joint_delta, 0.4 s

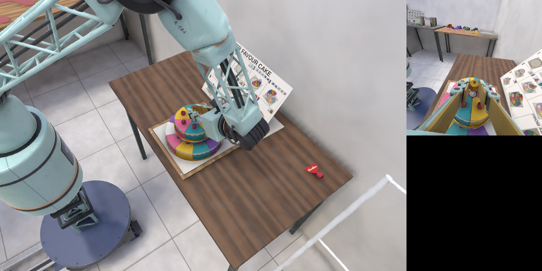R joints 39 54 103 43 73 -161, 629 -206 197, 0 85 -53, 100 -1 -1, 27. Torso joints 201. Base. Camera 265 -797 971, 33 49 -80, 83 -56 0

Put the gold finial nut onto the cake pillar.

R501507500504498487473 B500500500
